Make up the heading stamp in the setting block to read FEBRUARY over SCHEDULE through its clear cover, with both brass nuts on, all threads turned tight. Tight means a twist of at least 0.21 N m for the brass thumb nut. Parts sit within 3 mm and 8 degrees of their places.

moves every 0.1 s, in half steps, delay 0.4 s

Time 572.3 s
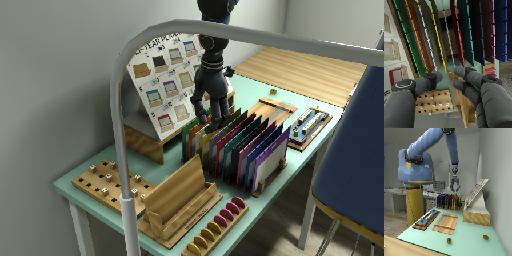C533 R506659501495600503573506432020t500478676i515520678m485521678e569527575

R381500517500426500500e449478448
R389516520500426500500e447496447
R393534521500422500500e440510442
R400554519501422503500e435526438
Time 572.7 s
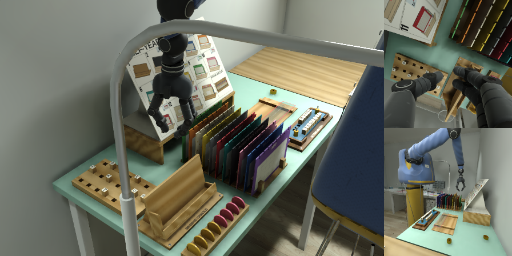C533 R484659496496600500597504478020t500478676i515520678m485521678e557525566

R414576516501424503500e435540438
R427586514504426501500
R436580513503434503500e449568454
R448568509503446503500e467586480
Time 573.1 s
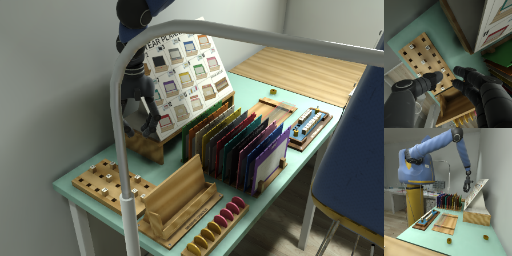C533 R459665500499600498593502537020t500478676i515520678m485520678e543523552

R462560510503456503500e477592492
R478546507503468503500e487566495
R492534504501478503500e490538492
R500518500501486503500e495520496
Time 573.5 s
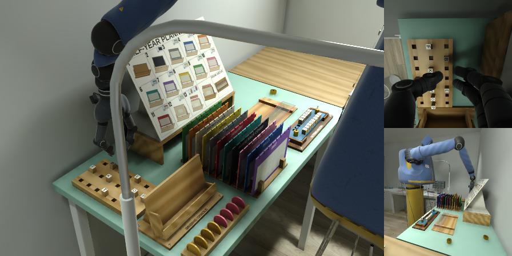C533 R442683503500600499561501579020t500478676i515520678m485521678e530533538

hold
hold
hold
hold
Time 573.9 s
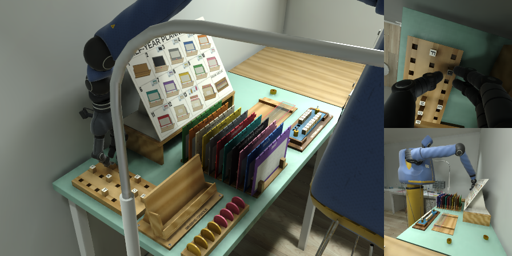C533 R438692504500600499541501591020t500478676i515520678m485521678e526546536

hold
R503500499
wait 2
R501498498
R501508498
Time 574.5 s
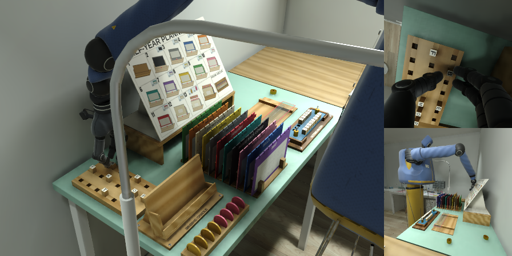C533 R438693504499600500540501592020t500478676i515520678m485520678e526547536

R501518498e496532499
R499520497e499542504
R499516497t500504500i500496500m500495500e499542502
R501510498t500505500i500495500
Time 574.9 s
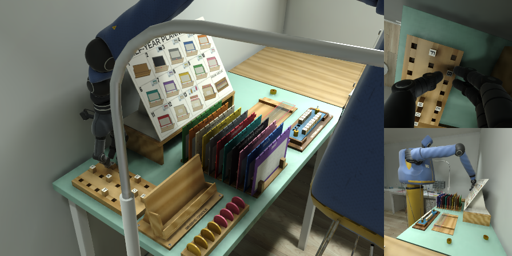C533 R438693505499600500540501591020t500478676i515520678m485521678e526547537

Rm500495500
R501498498t500502500i500499500m500499500
R501496496t500503499i500498499m500497499
R501484496t500503500i500497500m500497500
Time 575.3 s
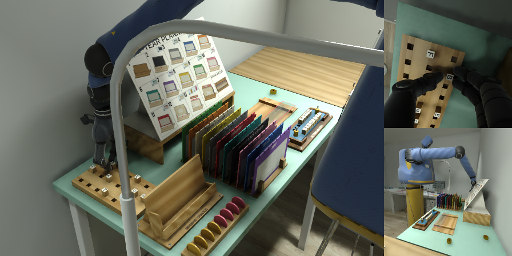C533 R438698505499600500540501591017t500480676i515519678m485519678e527554538

R501470498500502500500t500502499i500498499m500498499
R508458496500514500500t500504498i500497499m500496498
R522452491500530500500t500503498m500496498
R552446485498548499500t500504499m500496499
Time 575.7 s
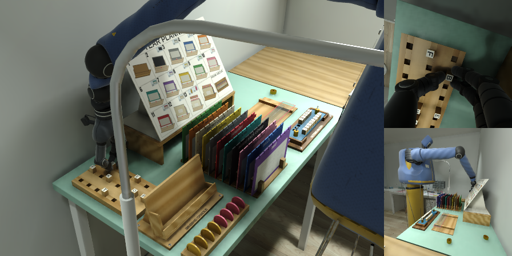C533 R438697505499600500540501591009t500484676i515515678m485515678e527554538

R583442477498564499500i500498500
R597440471498572499500
R601440468496574499500m500495498
R603444467496574499500e563512567
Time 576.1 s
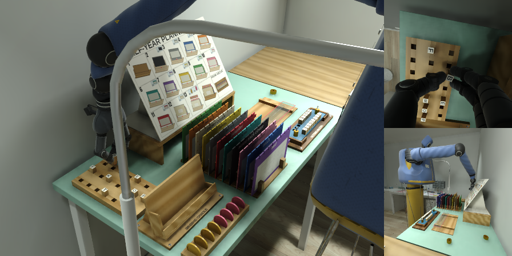C533 R444687503498600499560502580007t500485675i515513677m485515678e532548545

R601450466498572499500
R600454470498572499500
R598456476498572499500
R601456490498574499500
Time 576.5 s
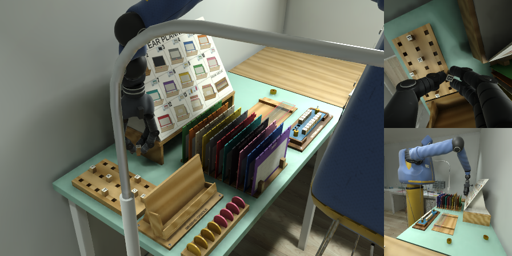C533 R463675498496600499591504542006t500485676i515512677m485515678e543546558

R603452516498576499500
R603454539499580497500e578462549
R601466556501580498500e584460549
R601478562501578498500e591460548
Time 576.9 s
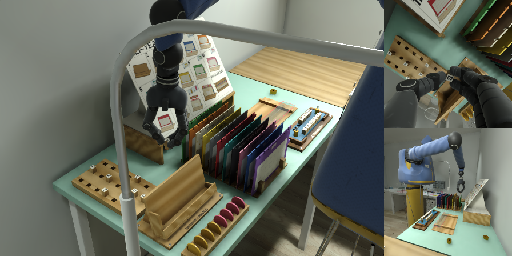C533 R485665493493600500599506487006t500485676i515512677m485514678e556547569

R602492566501578498500e590424534
R603498569501580498500e592428529
R603498569503580499500e601472538
R605500570503578499500e610502544
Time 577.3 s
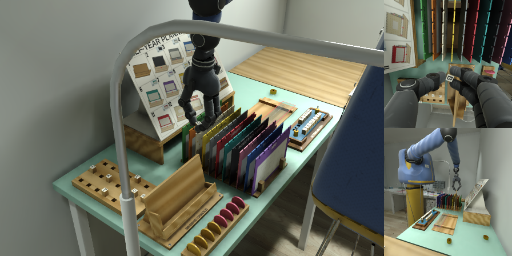C533 R508656503492600503574507433006t500485676i515512677m485514678e573541581

R604500571501580498500e615506539
R602502571501580498500e619508534
R602502571503580497500e618510527
R603506569504580495500e616498520
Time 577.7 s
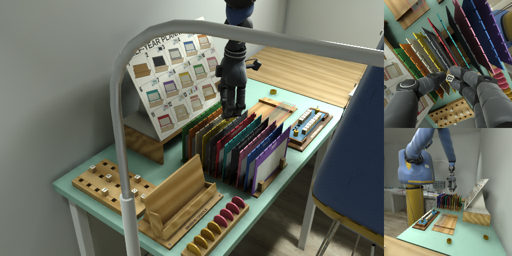C533 R531656518494600507522508403006t500485676i515512677m485514678e594529588

R601514568503580497500e615490512
R597528567503582497500e612508508
R590546562503582497500e607538511
R587560561503580497500e603554509
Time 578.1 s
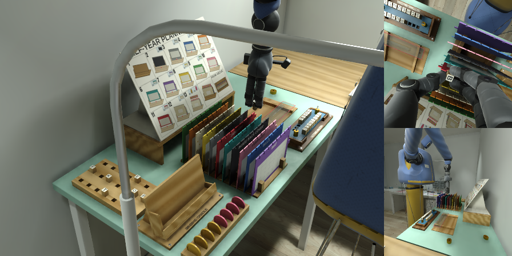C533 R554657535500600509461508408006t500485676i515512677m485514678e620531596

R585568558502580494500e598558505
R577568553501574496500e598566499
R569560546503566497500e595564496
R559552538503558497500e577546494
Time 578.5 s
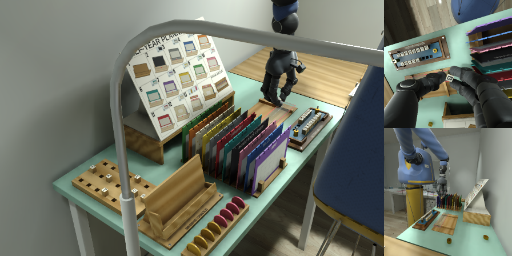C533 R575666550507599508414510449006t500485676i515512677m485514678e645533599

R541548528501548498500
R526544516501538498500
R512534507503528499500
R504522501502518501500
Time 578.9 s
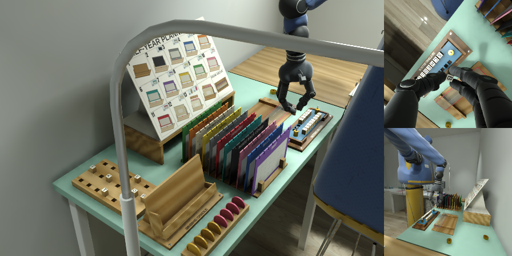C533 R592681563513599503401513502006t500485676i515512677m485514678e667546599

R501508498500508500500
hold
R499496497502500501500
hold
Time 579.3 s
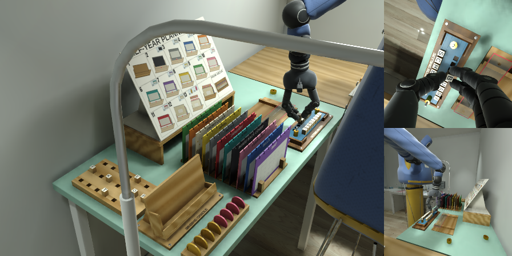C533 R597690566514599499405514529006t500485676i515512677m485514678e673552598

hold
hold
hold
hold
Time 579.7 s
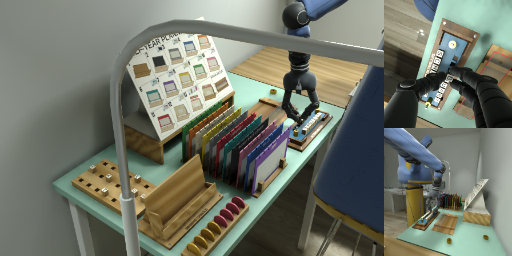C533 R598691566514599499406514531006t500485676i515512677m485514678e673553598

R498496495
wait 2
R503504499
R504512501
R503512499
R501508496
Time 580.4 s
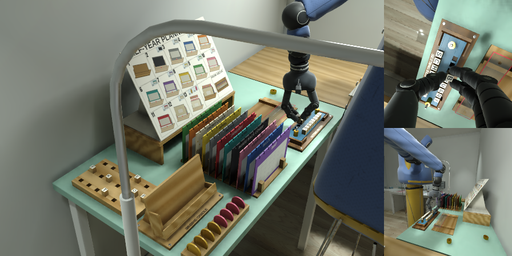C533 R597691566514599499406514531006t500485676i515512677m485514678e673553598

R501506496
R499506496
R499504497
R501504498
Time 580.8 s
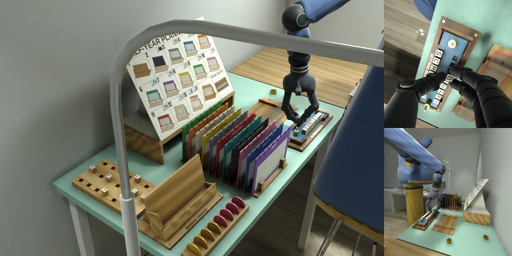C533 R598693567514599499406514531006t500485676i515512677m485514678e673555598

hold
hold
hold
Rt500503499m500496499
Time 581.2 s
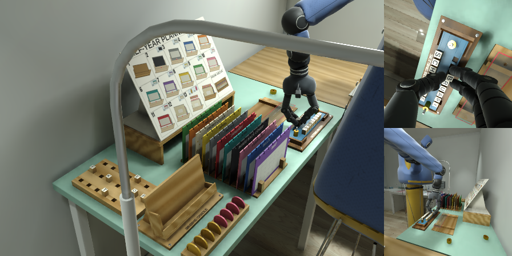C533 R598695566514599499406514531006t500485676i515512677m485514678e672555599

Rt500501500m500499500
Rt500499500i500501500m500501500
Rt500498500i500503500m500502500
Rt500496500i500504500m500503500
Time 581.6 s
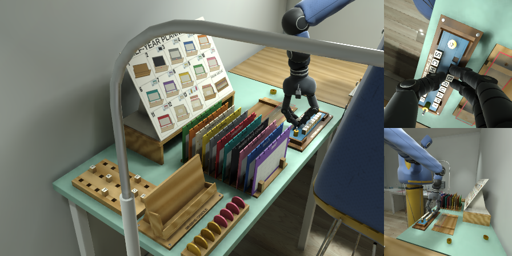C533 R598696566514599499406514531006t500485676i515512677m485514678e672556599

Rm500503500
Ri500503500
hold
R499494497t500497500i500504501m500502500
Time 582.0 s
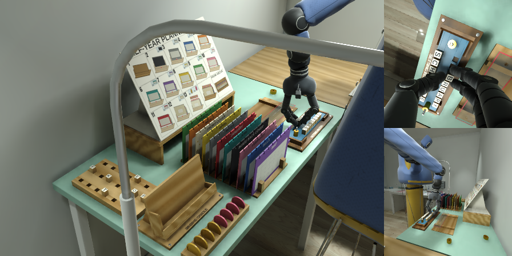C533 R598696566514599499406514531009t500484676i515514677m485516678e672556599

R499478497e507486498
R498460495500496500500
R480446484500476500500
R461438473499454502500i500501500
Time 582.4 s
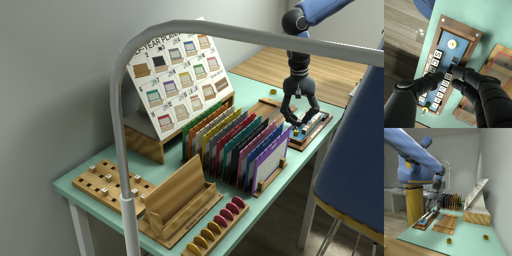C533 R598695567514599499406514531015t500481676i515517677m485519678e672556599

R441428464499436502500e440458506
R430422458499422502500e424450505
R423420453499416502500e425450503
R424422451499416502500e426452499
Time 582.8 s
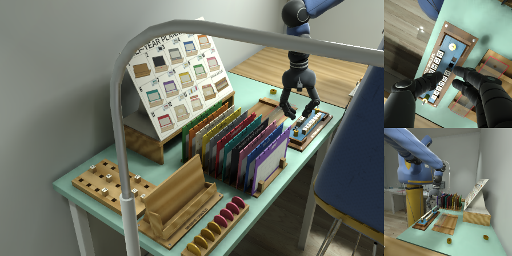C533 R595686565513599501403513518019t500478676i515520678m485520678e672552598

R420432450499416502500e420454497
R416444449497418501500e419462494
R410466444497418501500e410474491
R403484444497418501500e402482488
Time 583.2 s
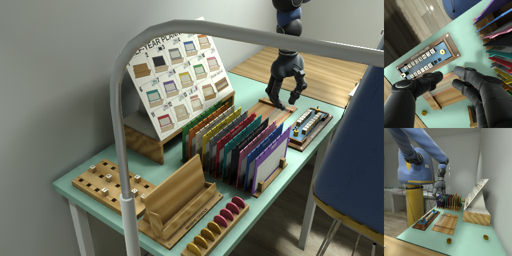C533 R579670556508599508409511460020t500478676i515520678m485520678e656541600

R399492443496416501500
R400494441496416501500
R400498441497418501500e409500482
R400498441497418501500e409494476
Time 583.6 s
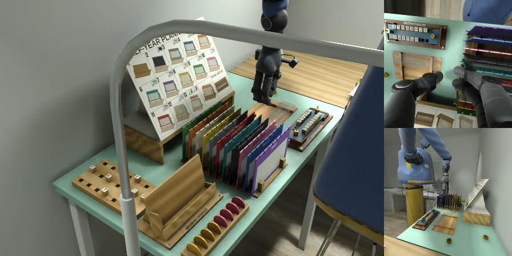C533 R559660544502599510452510413020t500478676i515520678m485520678e635531598

R400496441497418501500
R400496441497416501500
R399498443498416499500e416500468
R399498443498416499500e412498460
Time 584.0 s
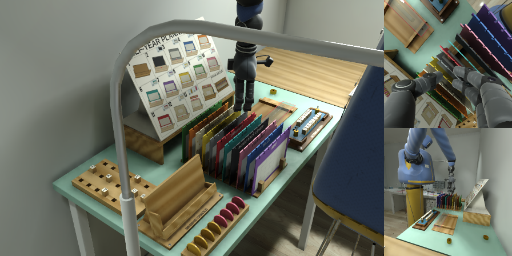C533 R536659532497600508515508401020t500478676i515520678m485520678e610529594

R398498442498418499500e416496457
R399500443498418499500e417496453
R399506443498416499500e415500448
R403518444500416500500e411506440
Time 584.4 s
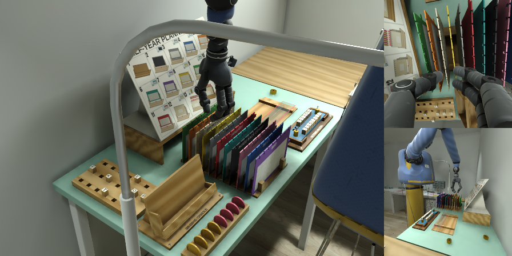C533 R513659519495600504572506431020t500478676i515520678m485520678e588527586

R409536446500418500500e413516439
R413552447500416500500e413526435
R419564454502416501500e414532431
R428570459502418501500e419532429
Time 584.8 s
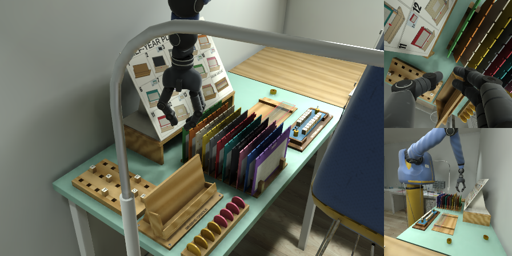C533 R488661504497600499600503496020t500478676i515520678m485520678e562526570

R438574465502426501500e430536434
R449570469501434503500e441538440
R461560478501444503500e456530452
R474548484501456503500
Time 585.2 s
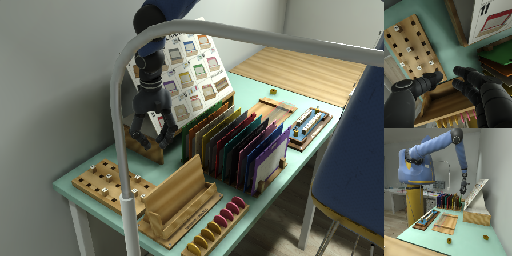C533 R471673495499600499586502551020t500478676i515520678m485520678e546530557

R486536491501468503500
R497524497501480503500
R501512498501490503500
R502502501
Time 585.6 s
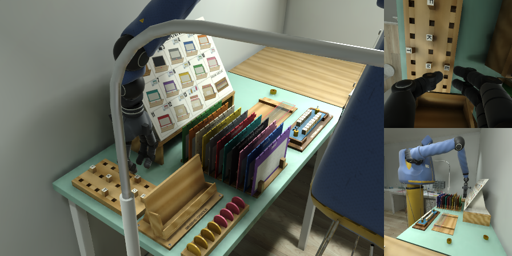C533 R460689488500600499549501587020t500478676i515520678m485520678e531537541

hold
hold
hold
hold
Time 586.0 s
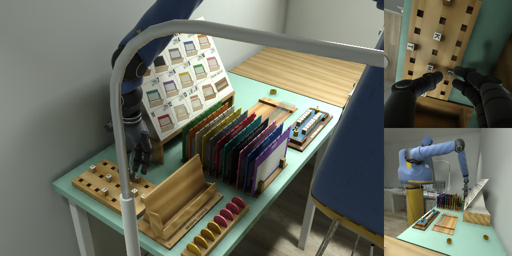C533 R459693488499600500540501592020t500478676i515520678m485520678e529539539

hold
R503500497
hold
R501498498
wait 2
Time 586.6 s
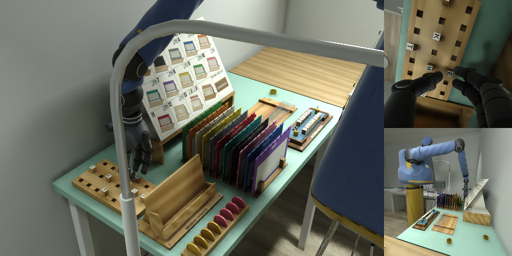C533 R460693488499600500540501591020t500478676i515520678m485520678e530539540

R499508497
R499518497
R501520496
R501516498t500504500i500496500m500495500
R499510497i500495500
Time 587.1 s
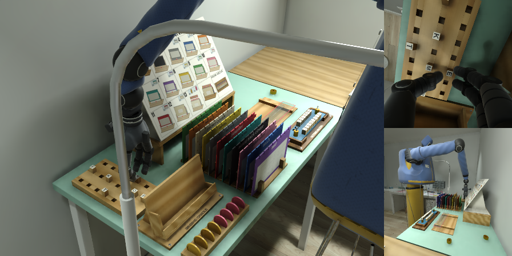C533 R460693488499600500540501591020t500478676i515520678m485520678e530539540

Rt500504500i500495500m500494500
R501500496t500504500i500495500
R501498498t500502499i500498499m500497499
R501486498t500504498i500497498m500496498
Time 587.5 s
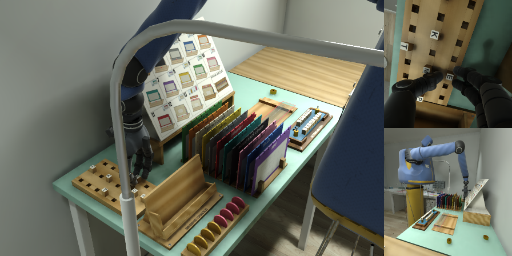C533 R459698488499600500540501591015t500481676i515518678m485517678e529543539

R501470498500502500500
R504458499500514500500t500504499i500498500m500496499
R511450504500528500500
R531440513498546499500
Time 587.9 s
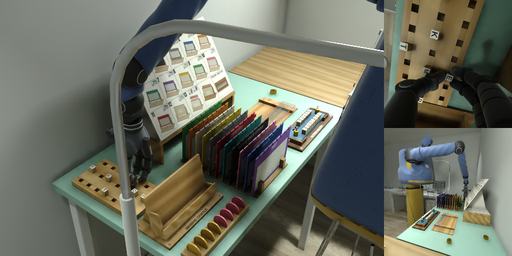C533 R459698488499600500540501591009t500483676i515514678m485514678e529543539

R551428525498564499500e554472562
R564422534498574499500m500495498e568470571
R570420536497578501500e579472577
R574424537497580501500e582476574
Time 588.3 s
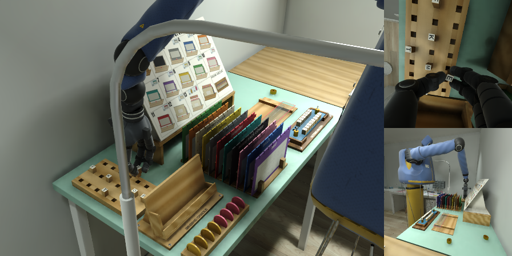C533 R461688489498600500554501584007t500485676i515513678m485514678e532538542

R576424538498580499500e584474568
R579428539498582499500e586476563
R581434540498580499500e589478560
R588458544500580500500e588492557
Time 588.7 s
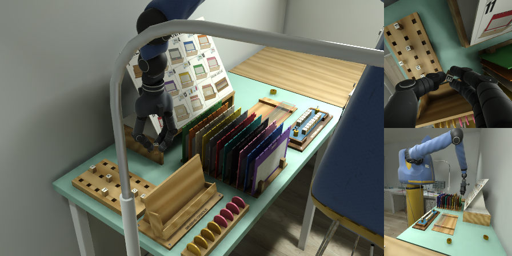C533 R478669498496600499594505534006t500485676i515513678m485514678e552529562

R595484549500580500500e587506555
R599496550500580500500e589510553
R601498551501582498500e591512550
R601500551501582498500e591512543
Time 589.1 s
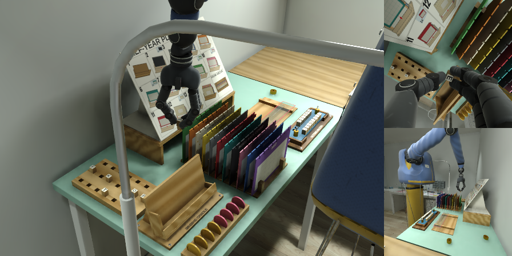C533 R494656507493600500598506479006t500485676i515513678m485514678e567525573

R601500551503580499500e592508539
R601498551503580499500e595508536
R601498551503582499500e599512533
R599498550503582499500e599510527
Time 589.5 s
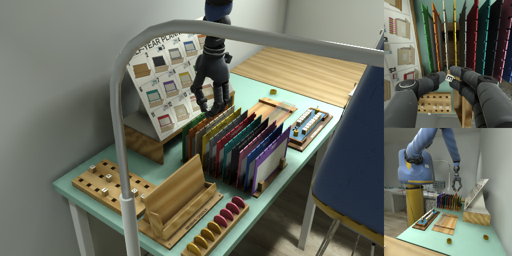C533 R516656519493600503567507426006t500485676i515513678m485514678e588526585

R599500550503580499500e597508520
R599502550503580497500e598512518
R597506550503580497500e602520518
R591520548503580497500e595524513
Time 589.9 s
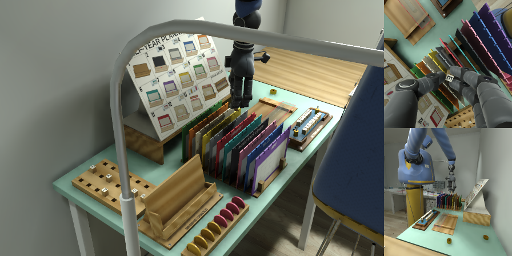C533 R539656532496600507510508401006t500485676i515513678m485514678e609527593

R587536546503582497500e591534512
R586550546503582497500e590546509
R580558544501580496500e587552506
R577564540501580496500e586554503
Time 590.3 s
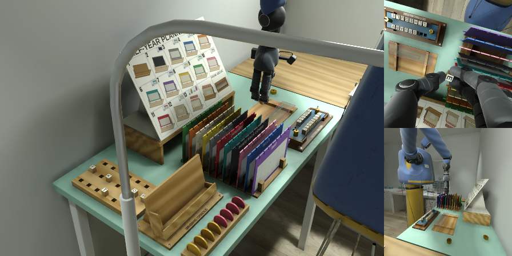C533 R561657544501600509450509414006t500485676i515513678m485514678e632530598

R574566537501578496500e579550499
R567564533503570497500
R554556526503562497500
R538550518501552498500
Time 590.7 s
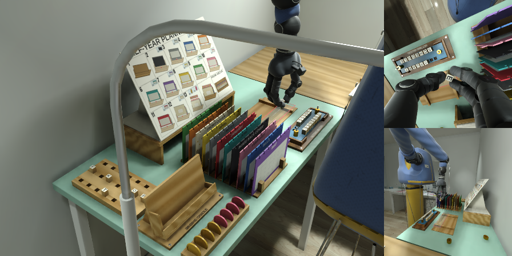C533 R579670554508599506409510460006t500485676i515513678m485514678e652539600

R521542512501540498500
R509532503501528498500
R503522499502518501500
R501510498502508501500
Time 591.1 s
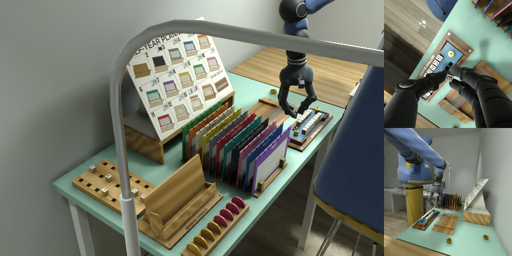C533 R593684562513599501401513511006t500485676i515513678m485514678e667549599

hold
R501496496500500500500
hold
hold
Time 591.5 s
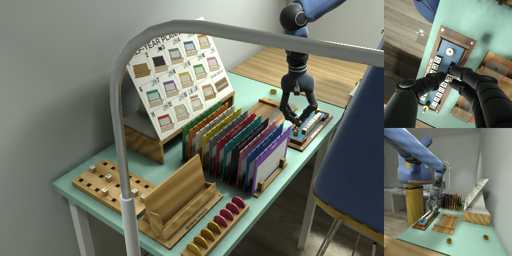C533 R595691563514599499406514530006t500485676i515513678m485514678e670554599

hold
R499496497
R497496497e500496500
Re500496500
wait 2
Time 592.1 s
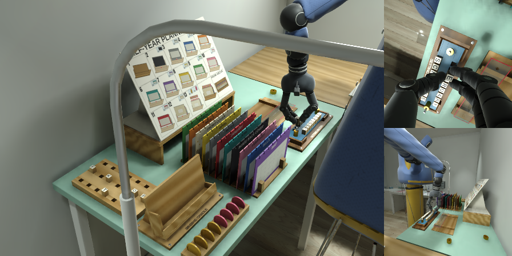C533 R595691563514599499406514530006t500485676i515513678m485514678e670554599

hold
R501504498
R501510498
R499510496
